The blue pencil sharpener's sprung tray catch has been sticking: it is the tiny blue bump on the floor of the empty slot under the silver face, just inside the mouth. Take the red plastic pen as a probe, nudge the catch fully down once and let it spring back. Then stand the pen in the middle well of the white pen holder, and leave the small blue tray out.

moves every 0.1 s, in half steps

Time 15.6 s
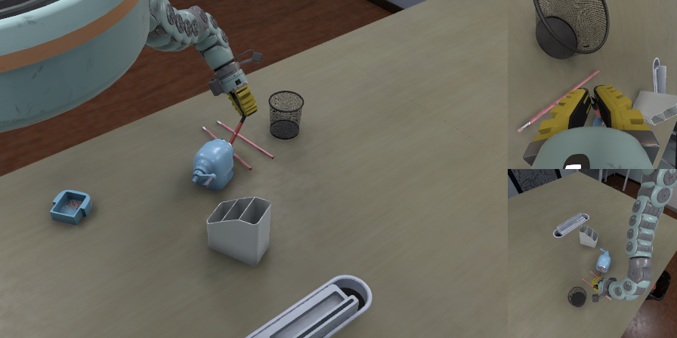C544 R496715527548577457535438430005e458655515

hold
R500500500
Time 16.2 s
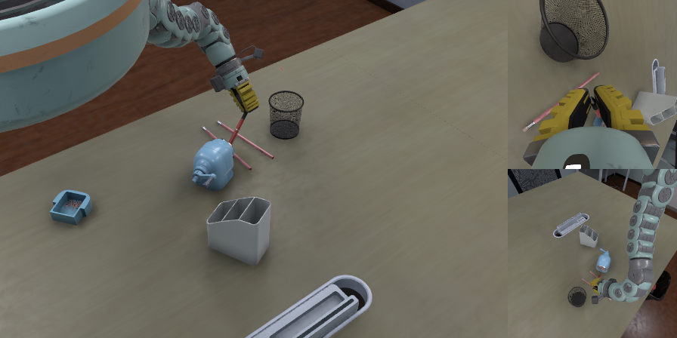C544 R496714527548577457535438430005e459654516

R500470500
Re495476505
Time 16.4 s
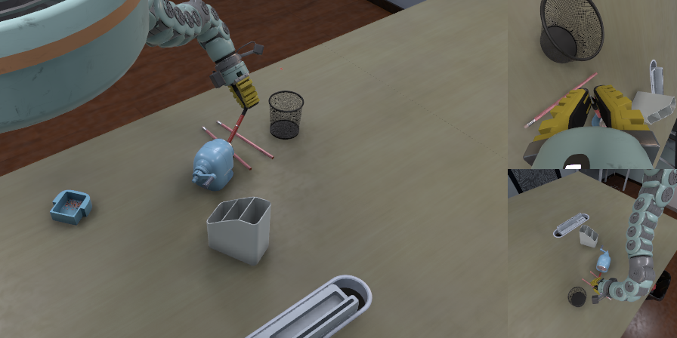C544 R496712528548577457535438430005e460653515

hold
hold
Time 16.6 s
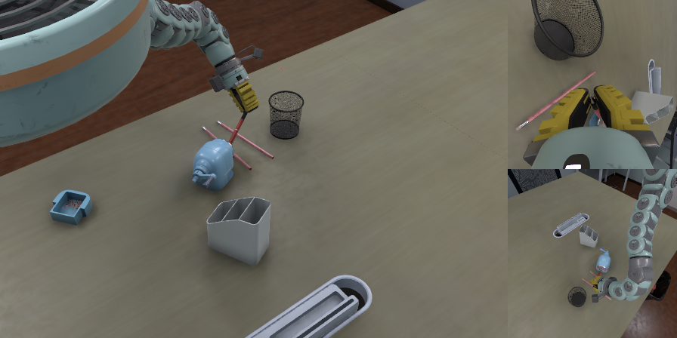C544 R496712526548576456536437431005e460653516

hold
hold
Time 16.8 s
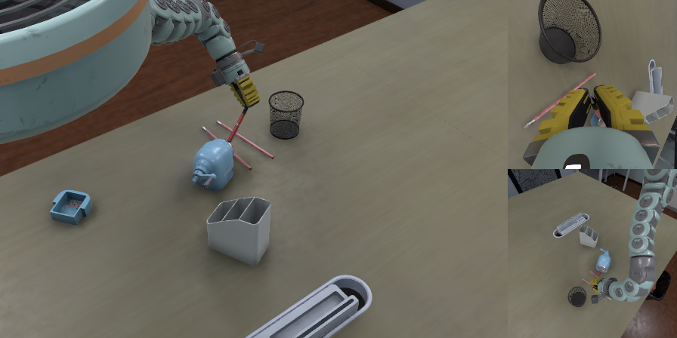C544 R496711527547576456535438430005e459650517

R498502498
Re494508499
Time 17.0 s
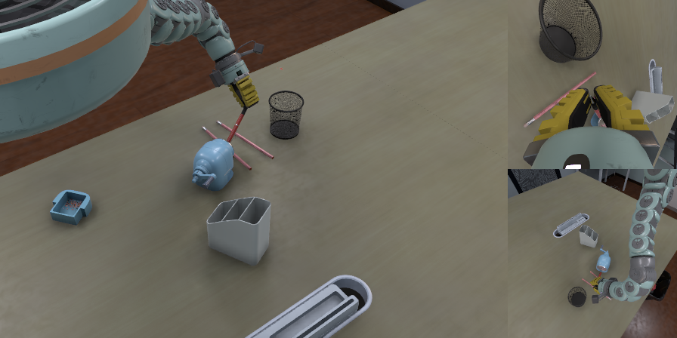C544 R496711527547576456535438430005e459650517

R500500500
Re492508499
Re492508499
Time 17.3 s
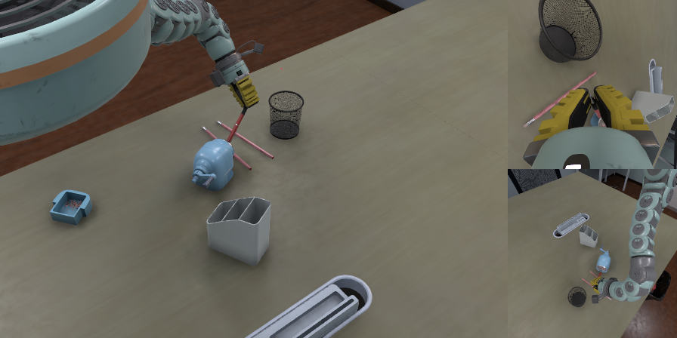C544 R496711527547576456535438430005e459650517

Re494506499
Re494506499
Re494506499
Re494506499
Re494506499
Re494506499
Re494506499
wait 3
R500492500e500492500
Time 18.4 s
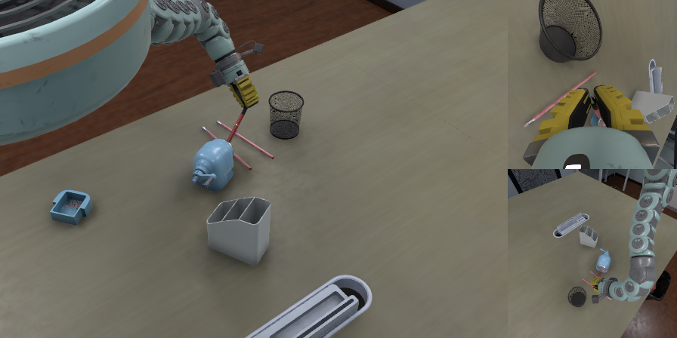C544 R496711527548576456535438430005e459650517

R500476500e502476500
R500460500e500460500
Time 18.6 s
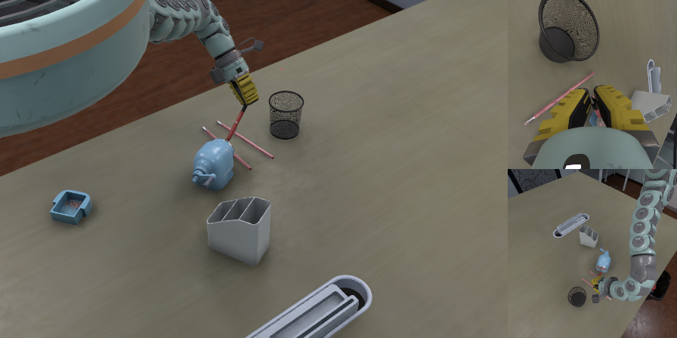C544 R496709527548576456535438430005e460648516

R502448500e505452495
R500448500e511454492
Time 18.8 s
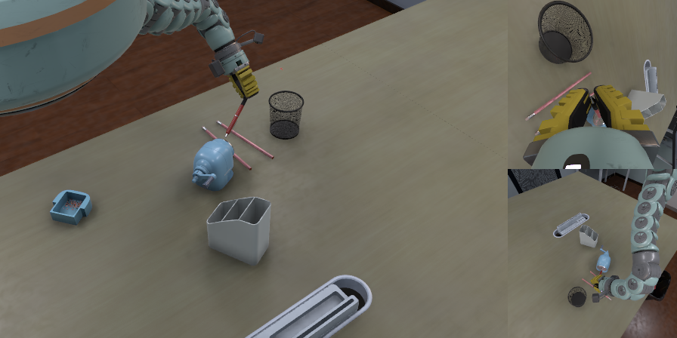C544 R496703527548577457535438430005e460643516

R500450498e507456495
R500450498e502450500
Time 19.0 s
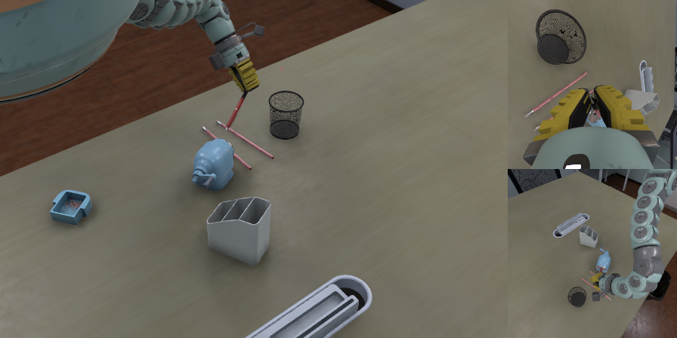C544 R496698527547576456535438430005e461639515

R498452502e496450503
R500458500e498456502
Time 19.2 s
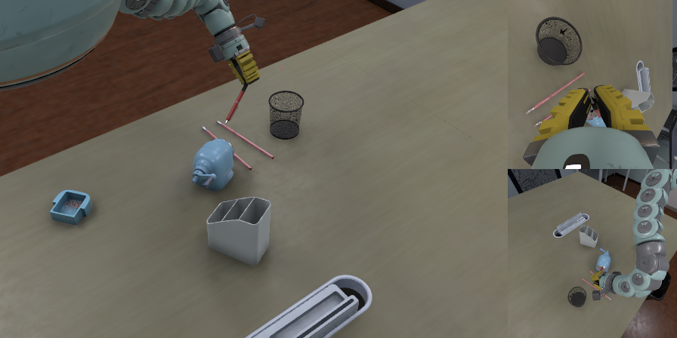C544 R496693527548576456535438430005e461634515

R498460500e496458503
R500462500e500460502
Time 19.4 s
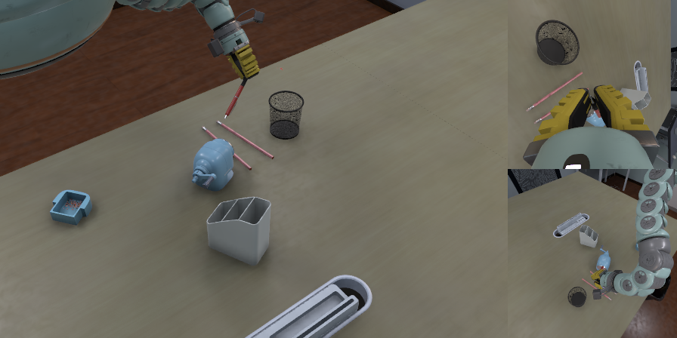C544 R496689527547577457535438430005e461630515

R500472500e487462510
R500486500
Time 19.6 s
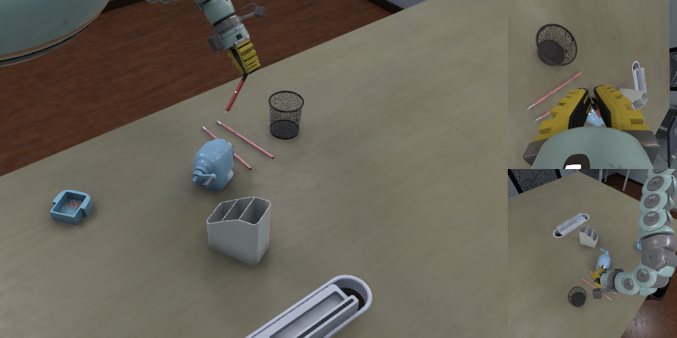C544 R496686527547577456535438430005e460626516

hold
hold
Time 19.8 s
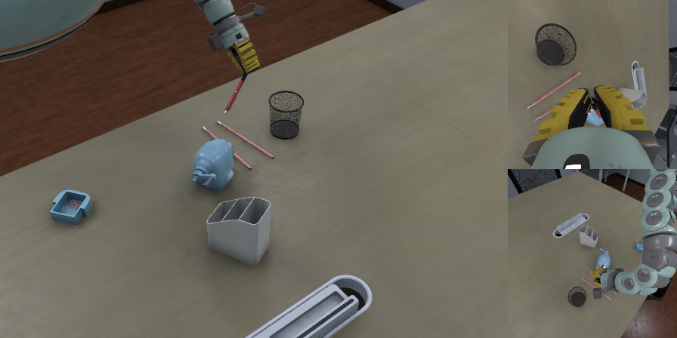C544 R496686527547576456535438430005e459625517

hold
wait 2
R500500500
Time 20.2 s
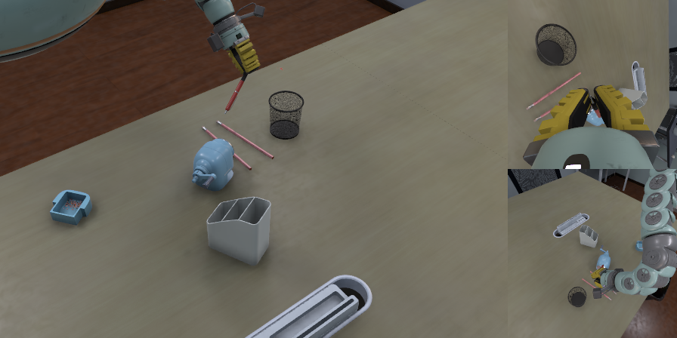C544 R496686527547576456535438430005e459625517

Re509508495
Re513514490
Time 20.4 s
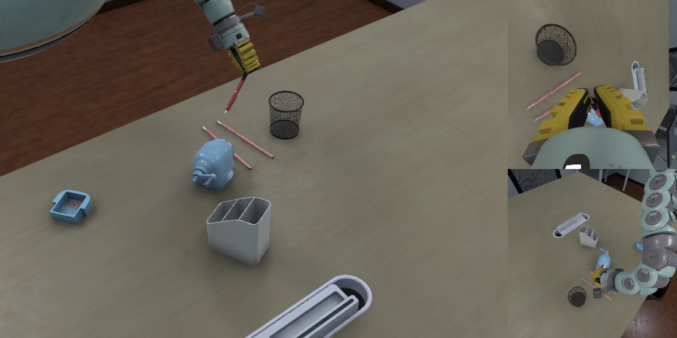C544 R496686527548576456535438430005e460625516

R500500498
R500502498e505516491
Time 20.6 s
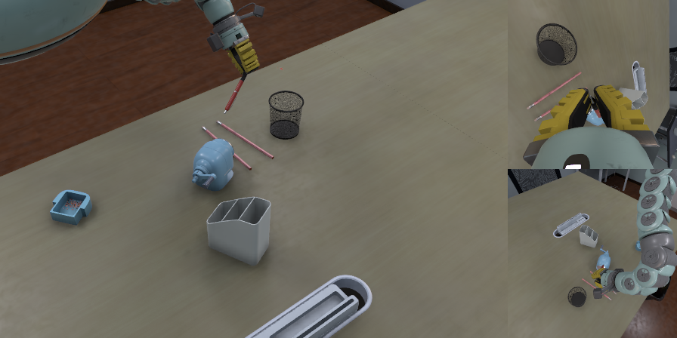C544 R495686527547577457536438430005e461627515

R502500498e499514494
Re495516495
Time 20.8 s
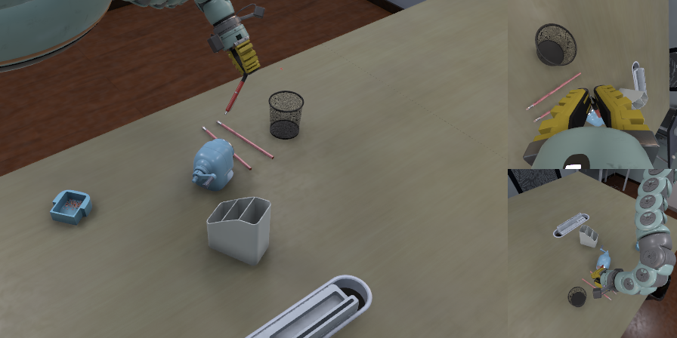C544 R496687527548576456535438430005e462628514

Re491516495
Re487520494
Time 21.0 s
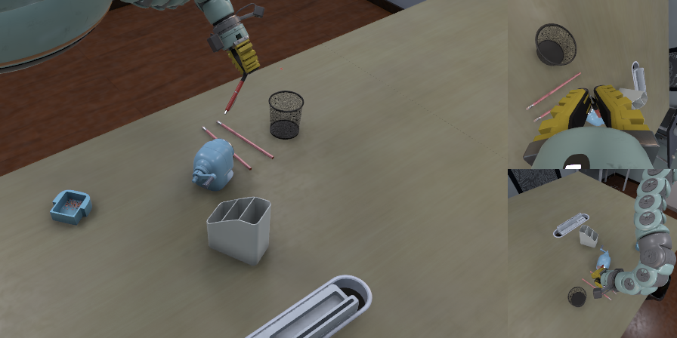C544 R496686527548576456535438430005e462628514

R500500498e487526492
Re485528492
Re480532491
R500500498e478534491
Re475538492
Re471540492
Re467540493
Re463542493
Re459542494
R497502496e455544496
Re451544497
Re447542500
